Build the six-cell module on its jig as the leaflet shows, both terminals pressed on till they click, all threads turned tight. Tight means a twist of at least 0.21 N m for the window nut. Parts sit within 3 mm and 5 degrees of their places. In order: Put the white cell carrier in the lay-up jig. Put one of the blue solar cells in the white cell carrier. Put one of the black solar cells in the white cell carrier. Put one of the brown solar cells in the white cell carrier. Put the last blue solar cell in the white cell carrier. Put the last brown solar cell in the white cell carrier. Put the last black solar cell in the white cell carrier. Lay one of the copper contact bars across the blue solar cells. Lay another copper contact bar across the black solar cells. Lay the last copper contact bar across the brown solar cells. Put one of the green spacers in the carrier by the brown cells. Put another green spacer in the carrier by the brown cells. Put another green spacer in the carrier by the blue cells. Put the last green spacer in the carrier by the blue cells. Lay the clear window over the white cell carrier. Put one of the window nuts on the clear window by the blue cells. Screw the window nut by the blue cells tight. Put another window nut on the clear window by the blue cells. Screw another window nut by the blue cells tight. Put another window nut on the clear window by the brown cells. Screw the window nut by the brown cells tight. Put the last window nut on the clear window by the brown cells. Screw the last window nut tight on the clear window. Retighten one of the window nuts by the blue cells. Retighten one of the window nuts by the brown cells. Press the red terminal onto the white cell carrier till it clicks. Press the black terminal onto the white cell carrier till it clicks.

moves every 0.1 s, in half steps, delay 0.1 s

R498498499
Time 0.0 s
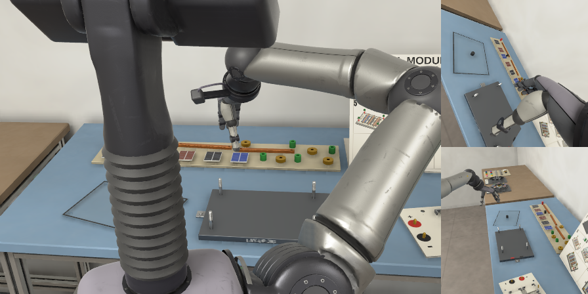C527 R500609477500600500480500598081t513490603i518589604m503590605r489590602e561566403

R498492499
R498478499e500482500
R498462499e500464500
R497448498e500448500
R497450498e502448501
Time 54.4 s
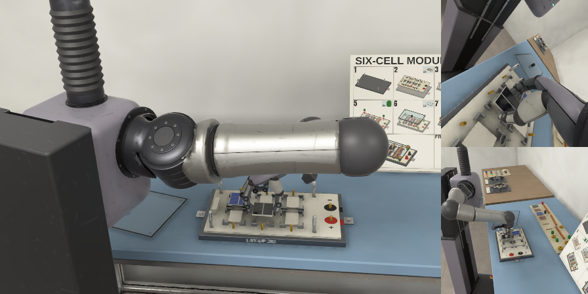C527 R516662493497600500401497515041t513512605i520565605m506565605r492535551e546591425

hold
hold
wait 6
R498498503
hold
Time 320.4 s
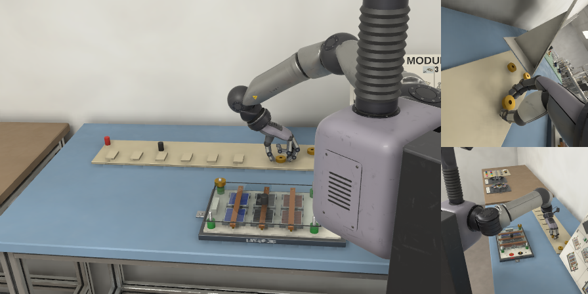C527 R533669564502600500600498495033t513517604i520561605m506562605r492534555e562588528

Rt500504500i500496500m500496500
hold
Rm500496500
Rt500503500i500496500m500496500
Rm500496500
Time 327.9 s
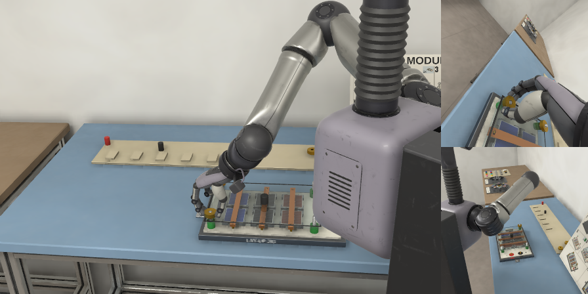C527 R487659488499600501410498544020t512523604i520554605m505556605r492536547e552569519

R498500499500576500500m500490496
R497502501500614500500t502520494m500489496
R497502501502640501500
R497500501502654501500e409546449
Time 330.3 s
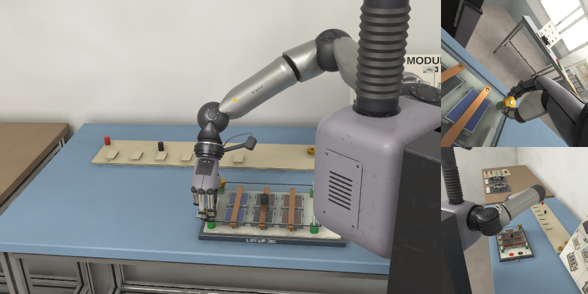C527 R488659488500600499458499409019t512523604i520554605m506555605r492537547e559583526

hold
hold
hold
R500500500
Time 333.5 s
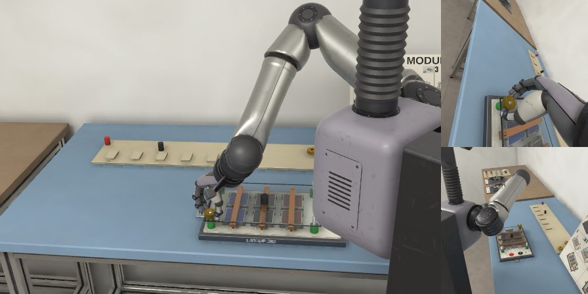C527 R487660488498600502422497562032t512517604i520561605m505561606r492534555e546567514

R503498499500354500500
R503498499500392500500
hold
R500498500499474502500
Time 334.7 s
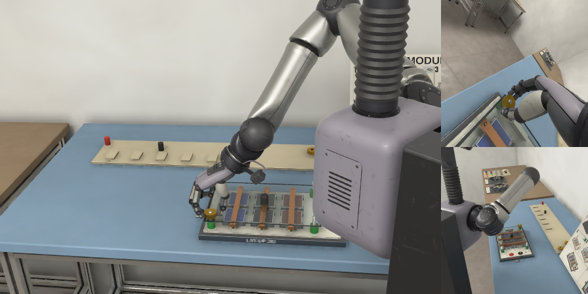C527 R487660488496600500400496498023t512521605i520557605m505556606r492534555e557563518

R499500497501506498500t501508498i499497499m500496498
R499500497500516500500t501516495i499494498m500493496r500500498
R499498497500532500500t502521493i499490497m499490496e495512504
R499498497500570500500r500500498
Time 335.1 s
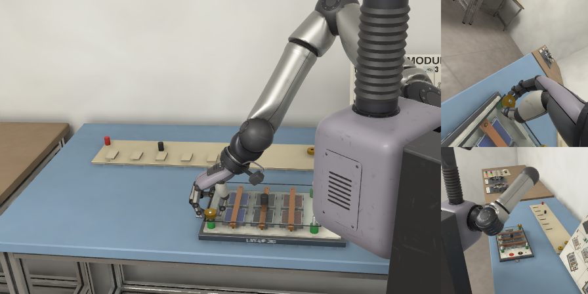C527 R487660488497600500400497506020t512523604i520556605m505555605r492534554e556564518

R498498496500608500500m499490496r500500498
R496498495502638501500t503520493i498490497m500491497r500500498
R496498495502652501500r500500498
R497498498503658499500e397538445
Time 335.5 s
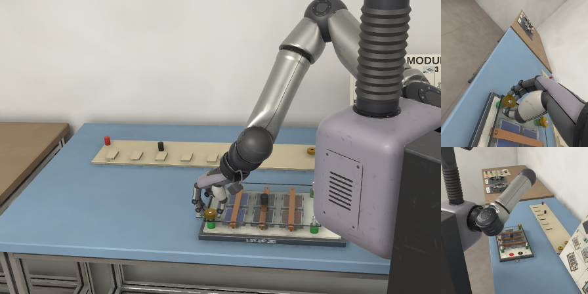C527 R487660488498600501423497563019t510523604i520555605m505553605r492534551e546567514

R497498498503660499500t506521493i498492498m500492497r500500498
R497498498503662499500
R497498498503662499500
R497498498503662499500m500493497r500501498
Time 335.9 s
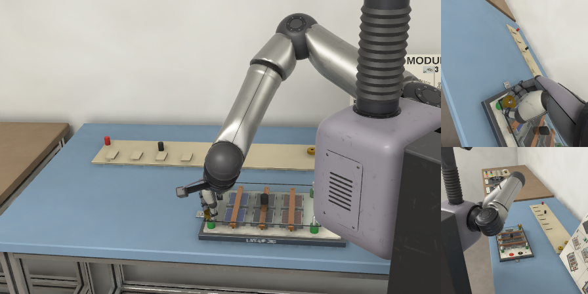C527 R487660488500600503498497600019t510522604i519554605m505553605r492534550e532574506

R497498498500660500500
R496498499500660500500
R496498499500660500500
R496498502501662498500t507521493i499491497r500501499
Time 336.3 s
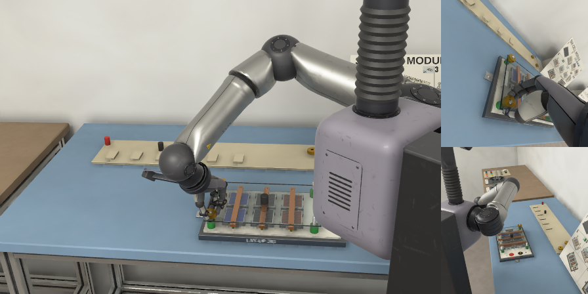C527 R487660488502600502574497567019t510523604i519555605m505554605r492535548e526583503

R496500502501662498500
R498500503500662500500
R498498503500660500500
R499498504500662500500
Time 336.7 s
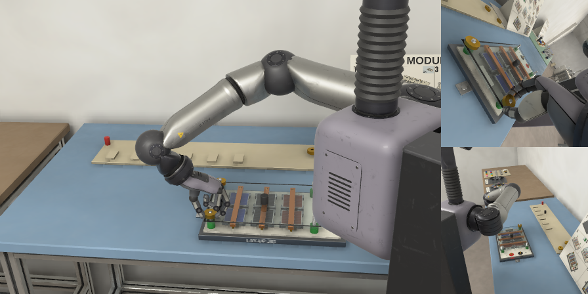C527 R487660488503600500599497488019t512524604i520556605m505554605r492536547e527590506

R499498504500662500500
R502498504500662500500
R502498504500662500500
R503498502498662499500t504519494i499488497m500491497
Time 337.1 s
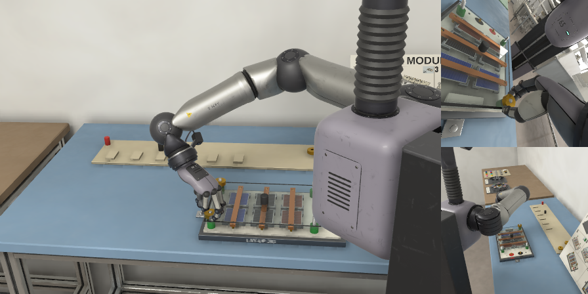C527 R487660488501600498556498417019t512524604i520556605m505554605r492536547e539591517

R503498502498662499500
R504498501497662501500
R503498499497654501500
R503498499497616501500
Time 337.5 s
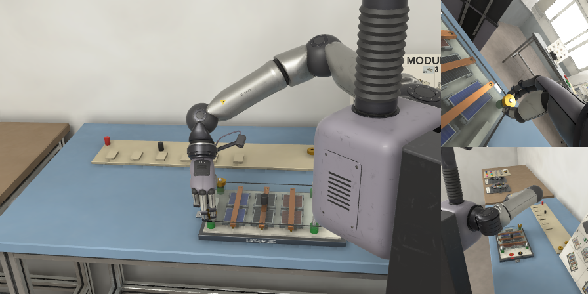C527 R487660488500600498474498403019t512524604i521556605m505554605r492536547e556586526

hold
hold
R501498498499510502500
hold
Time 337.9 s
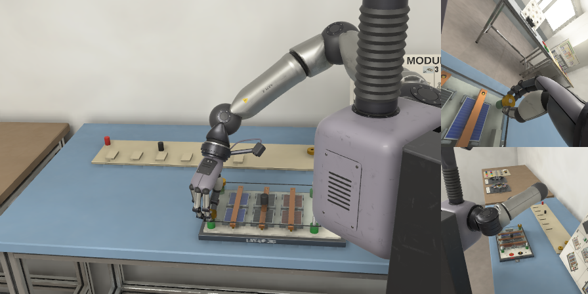C527 R487660488499600497447497415019t512524604i521556605m505554605r492536547e561582527

hold
hold
R502498497500492500500t504515495i498491497m500493497
R502498497500482500500t501505499i499497499m500498499
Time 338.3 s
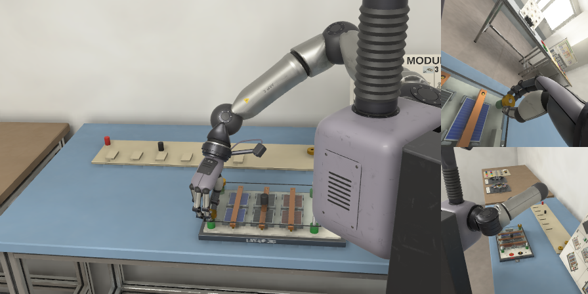C527 R487660488498600497448496414019t512524604i521556605m505554605r492536547e561582527

R501498498501458498500t500499500i500501500m500501500
R501498498501434498500t500498500i500502500m500502500
R499500497501402498500t500497500i500503500m500503500
R499500497500376500500t500496500i500503500m500504500
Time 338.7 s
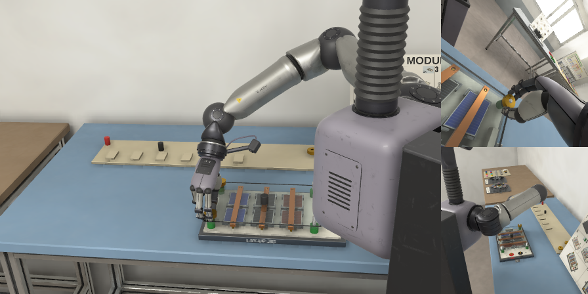C527 R487660489500600497474497403025t512522604i521559606m505558606r492536547e556586526

R499500497500358500500t500495500i500504500m500504500r500499504
R498498496499350502500t501497500i500501500r500498505
R498498496498346499500m501501500r500498506
R498498496498346499500i499499500r500499504
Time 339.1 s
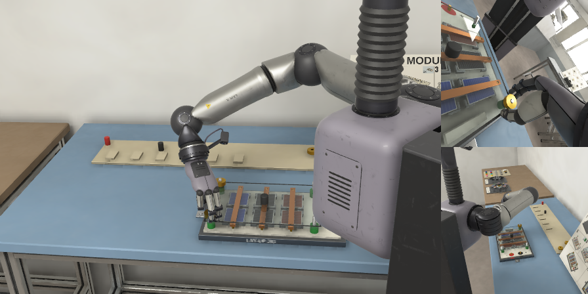C527 R487660489501600497550497413032t512518604i521562606m505562606r492534552e541592518

R499498494501346498500r500500503
R499496497501346498500r500500502
R499496497503346499500
R499496497503346499500e459452443
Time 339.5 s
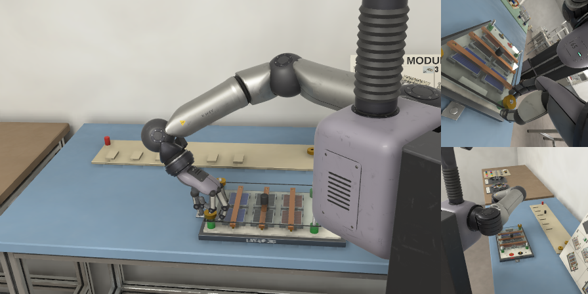C527 R487660488503600499597497478031t512518604i520561606m506561606r492534555e529592508

R499498497503346499500
R501498498501346498500
R501498498501346498500
R501498498501346498500
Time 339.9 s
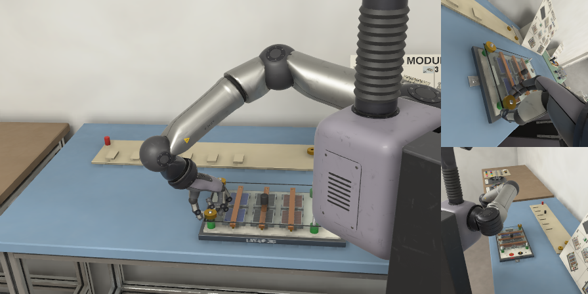C527 R487660488503600502582497557031t512518604i520561606m506561606r492534555e526583502

R501498498501346498500
R501498498500346500500
R502498497500348500500
R502498497500348500500
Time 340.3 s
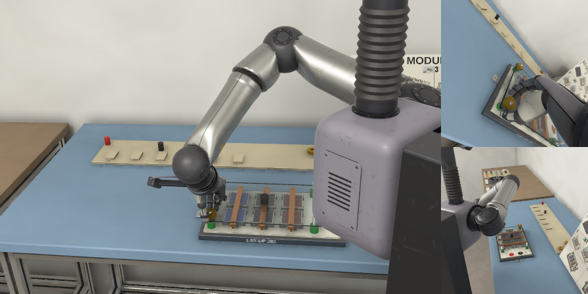C527 R487660489500600504513496599031t512518604i520561606m506561606r492534555e530575504

R502498497501348498500
R502498497501346498500
R502498497500346500500
R502498497500346500500
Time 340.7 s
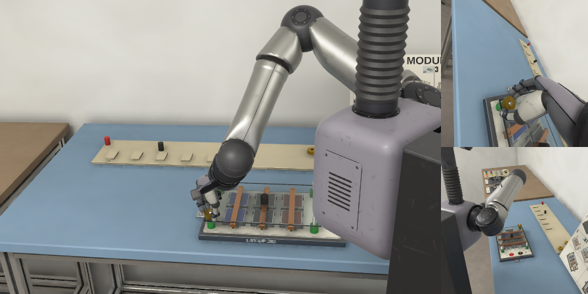C527 R487660488498600503436496577032t513517604i520561606m506561606r492534555e542567510

R502498497500346500500
R501498498500354500500
R502498501500392500500
hold
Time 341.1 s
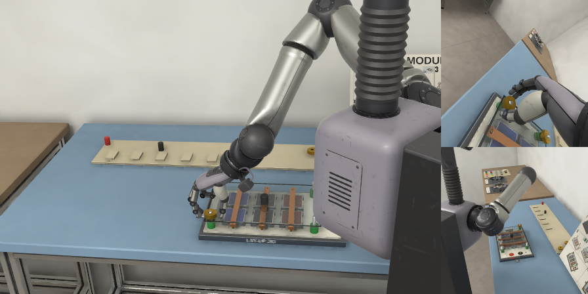C527 R487660488497600501401497510032t513517604i520561606m506561606r492534555e554563516

R502500501500474500500
hold
hold
R498498499
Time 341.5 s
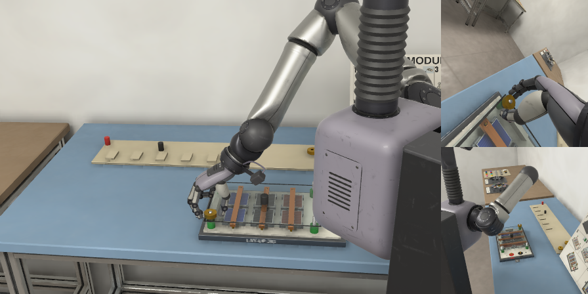C527 R487660488497600500400497498032t513517604i520561606m506561606r492534555e556562516

hold
Rt500504500i500495500m500495500
Rt500505500i500494500m500494500
Ri500494500m500494500
R498500499t500499500i500494500m500494500
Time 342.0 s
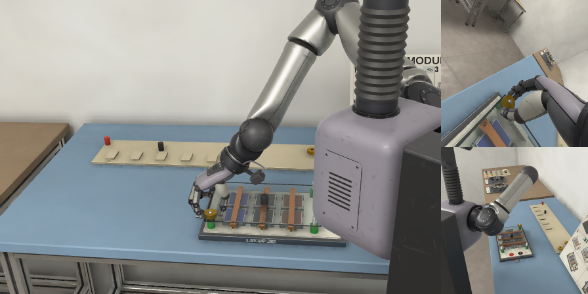C527 R487660488497600500400497498024t513520605i520556606m506556606r492534555e556562516

R498500499500502500500i500499500m500494500
R498500499500504500500t501508498i500496498m499496498
R501500498500506500500t501518495i499493497m499494496r500500498
R501500498500516500500t502521494i499491497m499493496
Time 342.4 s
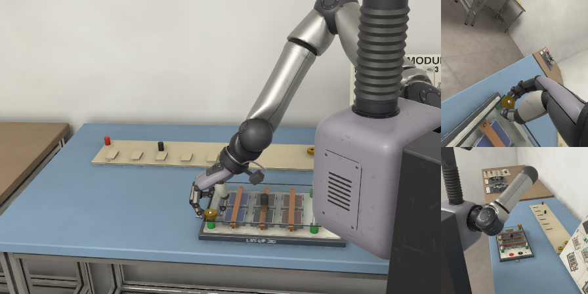C527 R487660488497600500400497500021t513520604i520554605m505554605r492534555e555562516

R499498497500532500500t501516496i499493498m500494497r500500497e495510504
R498498499500570500500
R498500499500608500500r500500498
R498500499500638500500r500500498
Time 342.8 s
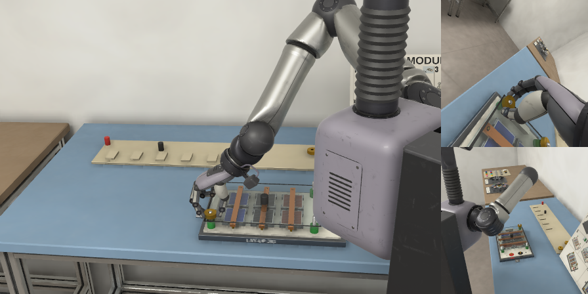C527 R487660488497600501404497529021t512521604i520554605m505554605r492534552e552564516

R499500497502652501500t502517495m500493497r500500498
R499498497503658499500t503520495i498492498m499492497r500500498
R499498497503660499500t504522493i498492497m499491496r500500498
R499498497503660499500r500501498e417554452
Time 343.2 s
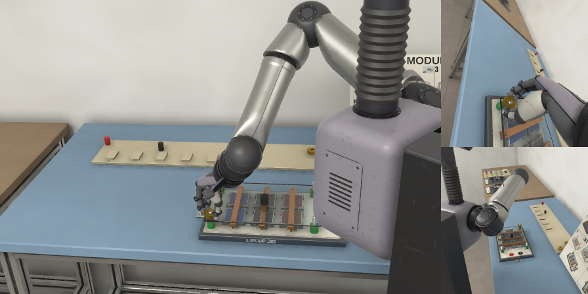C527 R487660488498600503456497590020t512521604i520553605m505554605r492534549e538568508

R499500497503660499500
R501500496500660500500i499492498r500501499
R498500496500660500500
R498498496500660500500
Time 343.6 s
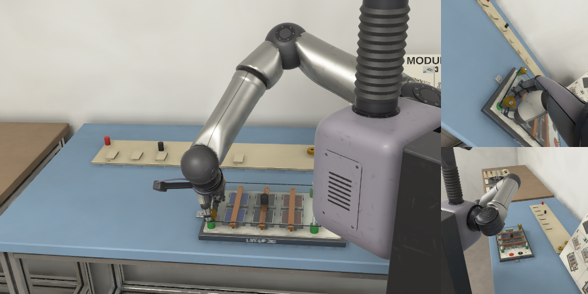C527 R487660488501600503540497592019t512522604i520554605m505555605r492535548e528578503

R498500496500660500500t503520494i499490497m500490496r500501499
R498500496500660500500
R498500496500660500500
R497500498500660500500
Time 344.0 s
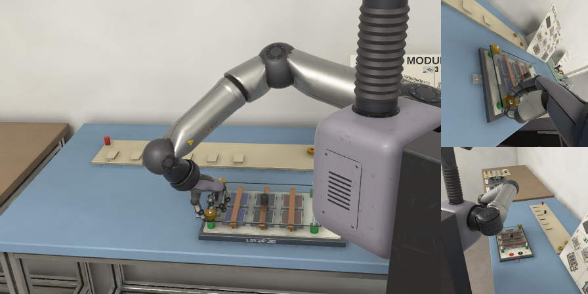C527 R487660488503600501595497530019t513523604i520554605m505555605r492536547e525586503

R497500498500662500500
R497500498500662500500
R497500501500662500500
R497500501500660500500
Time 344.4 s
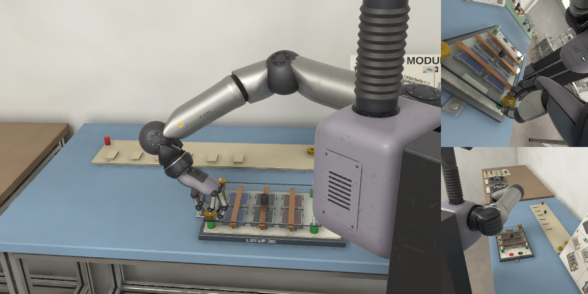C527 R487660488503600499585497447019t514523604i520554605m505555605r492536547e531591510

R497500501499660502500
R497500501499660502500e613492579
R497500501499662502500
R497500501499662502500t500519494m500489496
